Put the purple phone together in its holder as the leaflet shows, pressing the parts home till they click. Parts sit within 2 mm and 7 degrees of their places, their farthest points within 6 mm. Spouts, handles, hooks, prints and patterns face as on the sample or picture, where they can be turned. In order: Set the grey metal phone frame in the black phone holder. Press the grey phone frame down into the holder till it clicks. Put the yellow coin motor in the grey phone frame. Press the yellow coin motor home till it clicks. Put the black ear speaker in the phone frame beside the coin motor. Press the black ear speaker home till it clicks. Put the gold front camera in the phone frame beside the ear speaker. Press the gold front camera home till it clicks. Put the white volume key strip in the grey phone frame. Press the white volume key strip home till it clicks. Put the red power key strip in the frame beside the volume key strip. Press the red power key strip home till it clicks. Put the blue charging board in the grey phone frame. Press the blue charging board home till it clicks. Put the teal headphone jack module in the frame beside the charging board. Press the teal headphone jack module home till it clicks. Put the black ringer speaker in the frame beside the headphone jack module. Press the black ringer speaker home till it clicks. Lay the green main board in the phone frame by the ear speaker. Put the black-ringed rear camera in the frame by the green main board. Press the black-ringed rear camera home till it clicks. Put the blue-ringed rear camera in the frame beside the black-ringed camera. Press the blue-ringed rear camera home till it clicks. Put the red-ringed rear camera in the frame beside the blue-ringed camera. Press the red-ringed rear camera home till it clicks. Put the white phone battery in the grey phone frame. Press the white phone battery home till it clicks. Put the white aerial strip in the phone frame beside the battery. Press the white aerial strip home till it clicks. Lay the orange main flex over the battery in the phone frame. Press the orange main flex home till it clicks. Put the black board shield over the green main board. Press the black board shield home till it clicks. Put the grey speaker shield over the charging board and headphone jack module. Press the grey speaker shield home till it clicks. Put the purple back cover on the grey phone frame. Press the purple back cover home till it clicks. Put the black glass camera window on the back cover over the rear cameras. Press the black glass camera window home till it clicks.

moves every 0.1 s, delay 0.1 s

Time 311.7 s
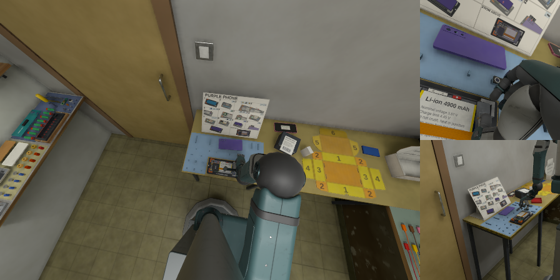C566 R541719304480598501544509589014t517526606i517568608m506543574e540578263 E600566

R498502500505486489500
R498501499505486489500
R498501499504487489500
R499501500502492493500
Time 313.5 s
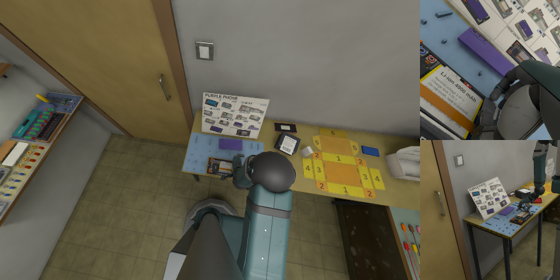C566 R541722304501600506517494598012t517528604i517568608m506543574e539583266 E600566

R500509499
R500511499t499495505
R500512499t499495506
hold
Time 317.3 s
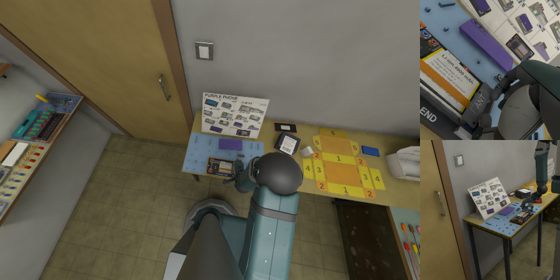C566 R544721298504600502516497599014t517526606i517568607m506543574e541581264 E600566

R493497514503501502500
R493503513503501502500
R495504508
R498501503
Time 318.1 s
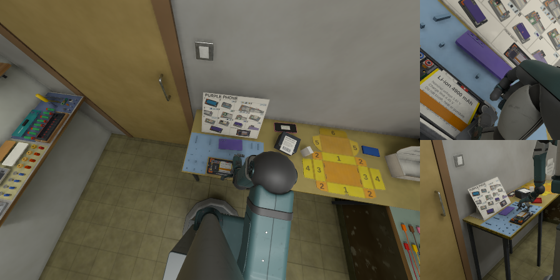C566 R541720304501600507517493598014t517527606i517568607m506543574e538582265 E600566

R483502490498499502500
R484503491498499502500
R490504494
R495504497499500501500
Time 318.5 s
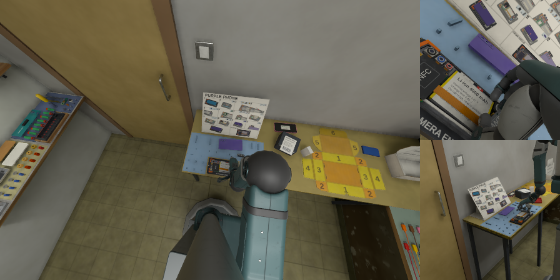C566 R534721300498600505516496599014t517527606i517568607m506543574e535581265 E600566

R499502499
R501501499
R503500499
R503500499500500499500
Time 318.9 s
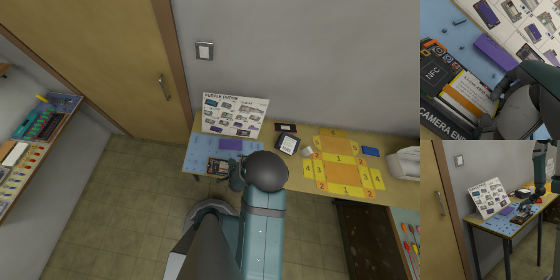C566 R533722299497600504516497599014t517527606i517568607m506543574e534582266 E600566

R503500499
R503500499
hold
R502500500
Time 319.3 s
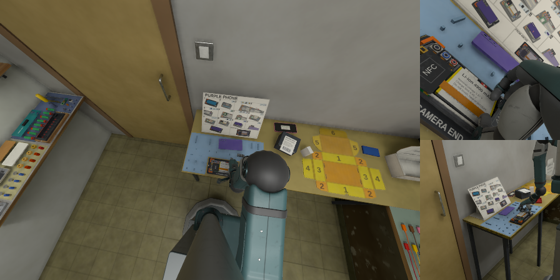C566 R535722299498600504516497599014t517527606i517568607m506543574e535582266 E600566

R503500500
R503500499500500499500
R502500499
R502500499
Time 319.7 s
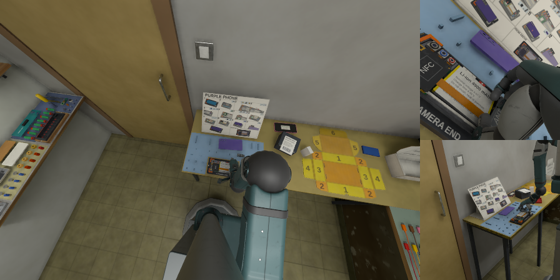C566 R536722299499600504516497599014t518527606i517568607m506543574e535582266 E600566

hold
R501500500
hold
hold
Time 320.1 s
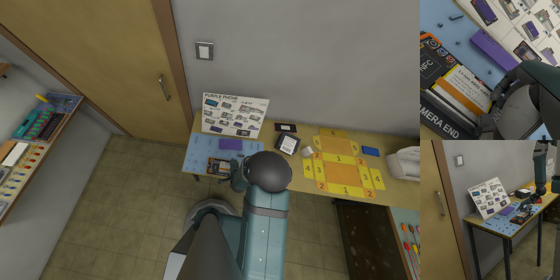C566 R536722299499600504516497599014t518527606i517568607m506543574e536582265 E600566

Rt499499500
hold
hold
hold
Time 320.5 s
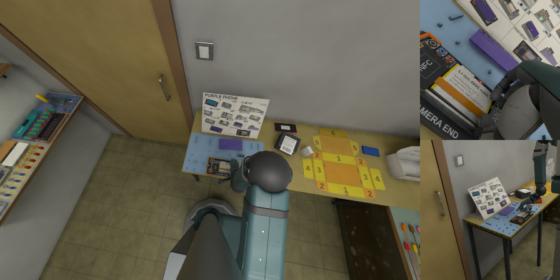C566 R536722299499600504516497599014t517526606i517568607m506543574e536582265 E600566

Rt500500501
R501500499
hold
R501500500
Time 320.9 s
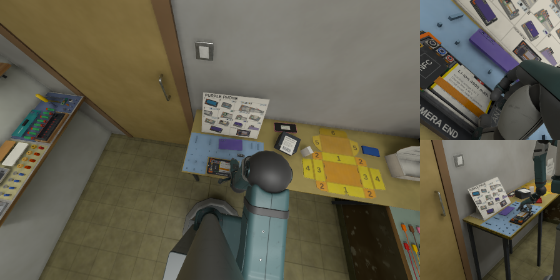C566 R537722299499600504516497599014t517526607i517568607m506543574e536582265 E600566

hold
hold
R501500500
hold
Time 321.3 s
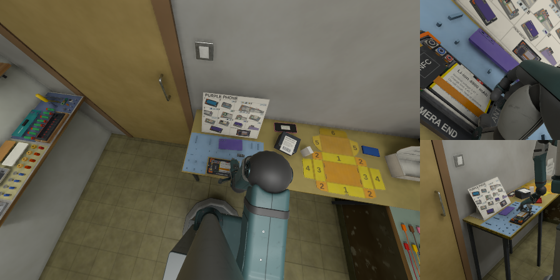C566 R537722299499600504516497599014t517526607i517568607m506543574e536582265 E600566

Rt499500500
hold
R501500500500500500500i500500501
hold
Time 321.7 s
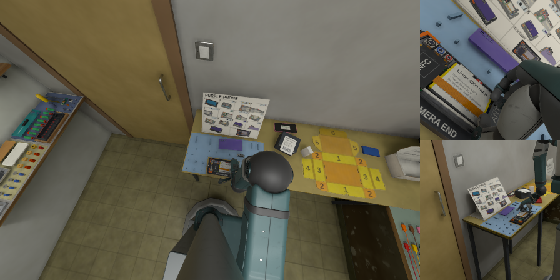C566 R537722299499600503516497599014t518526607i517568607m506543574e536582265 E600566

hold
Rt498500500
hold
R500500500500499499500
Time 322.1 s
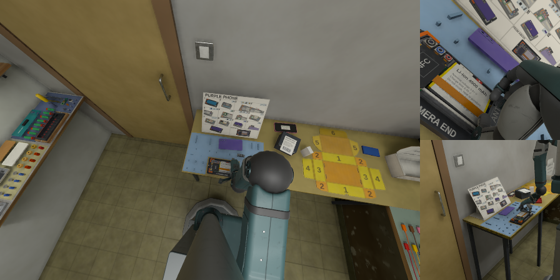C566 R537722299499600503516497599014t518526607i517567608m506543574e537582265 E600566

R499500500500498499500
R499500500500497498500t497500499
hold
Ri499500499
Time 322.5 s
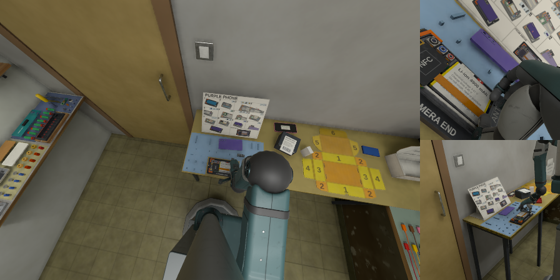C566 R537722299501600503513497599014t517526607i517567608m506543574e536582265 E600566

R500500500
R499500500
hold
Rt499501500
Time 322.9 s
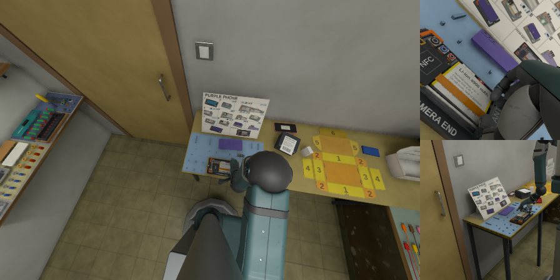C566 R537722299501600503513496599014t516526606i517567607m506543574e536582265 E600566

hold
R499498500
R499495501
R503493505501501500500i499501501
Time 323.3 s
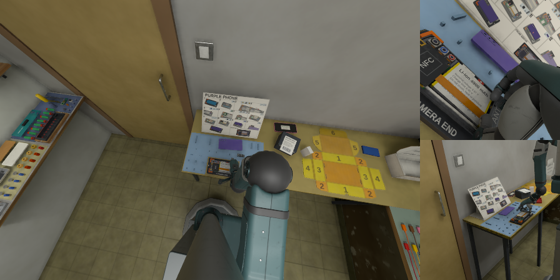C566 R537721299501600503513497599013t516527606i517567607m506543574e536582265 E600566

R508492510502502500500t501500500i500500501
R510497512503503501500
R510502511503503501500
R506503506
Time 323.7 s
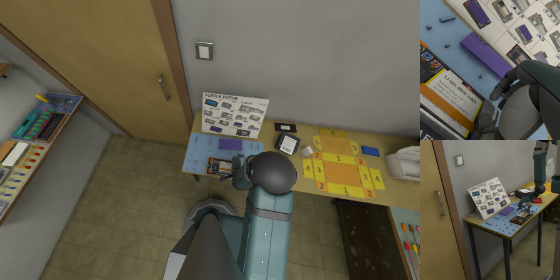C566 R540720303501600506516494598014t516527606i517568608m506543574e537580265 E600566

R503501502
R501500500500500500500
hold
R500500499
R499500493
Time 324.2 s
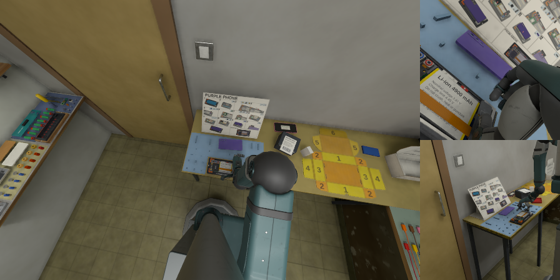C566 R541720304501600507517493598014t517527606i517568608m506543574e538582265 E600566

R499500487
R499502485
R499503488
R499503492500500500500
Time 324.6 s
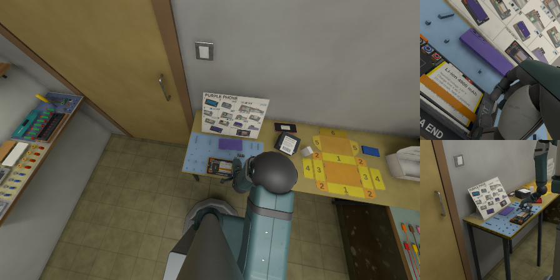C566 R540721299501600507517493598014t517527606i517568608m506543574e538582265 E600566

hold
R500501499
hold
R499500500
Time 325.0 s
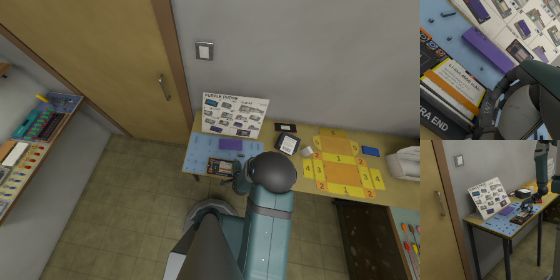C566 R540721298501600507517493598013t517527606i517568608m506543574e539583265 E600566

Rt501499501
R499500500
hold
hold
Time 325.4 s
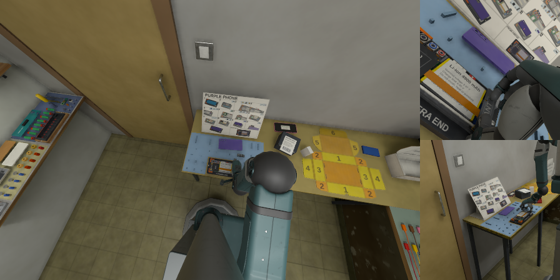C566 R540721298501600507517493598014t517526606i517568608m506543574e538582265 E600566

hold
hold
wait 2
R499501500
hold
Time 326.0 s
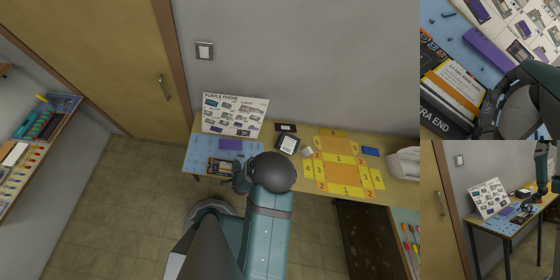C566 R540721298501600507517493598014t517526606i517568608m506543574e538582265 E600566

hold
hold
R500500500
hold
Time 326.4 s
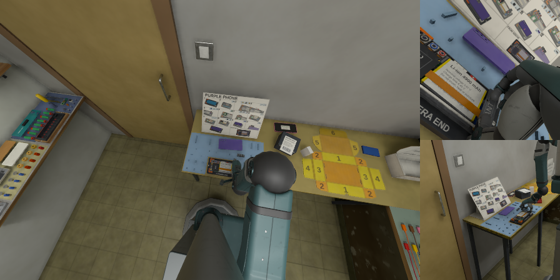C566 R540721298501600507517493598014t517526606i517568608m506543574e538582265 E600566

R500499500
R500498500
R501495506
R502493511
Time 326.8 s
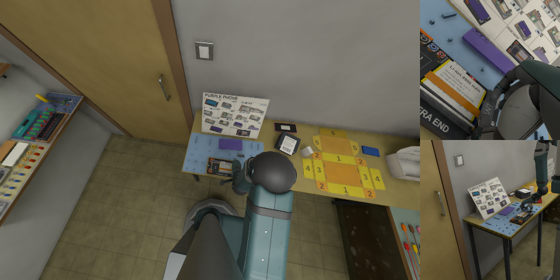C566 R540721298501600507517493598014t518526607i517567608m506543574e538582265 E600566

R503497514
R503502513
R502503508
hold
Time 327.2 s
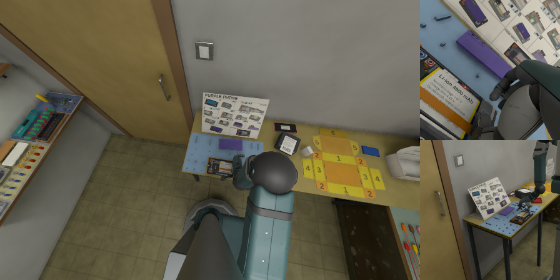C566 R541720304501600507517493598014t518526607i517567608m506543574e538581265 E600566

hold
hold
R505500493499500499500
R510501485497500498500
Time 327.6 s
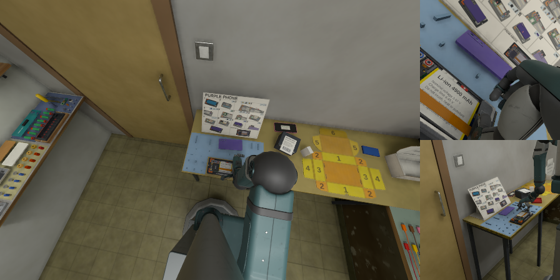C566 R541720304501600507517493598014t518526607i517567608m506543574e538582265 E600566

R511504483497499497500
R510506486498499497500
R506506491498500499500
R503504496
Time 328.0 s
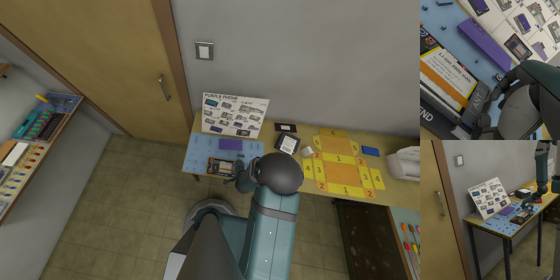C566 R546722297505600503516496599014t518526607i517567608m506543574e541582264 E600566

hold
R499500499
hold
R499500500
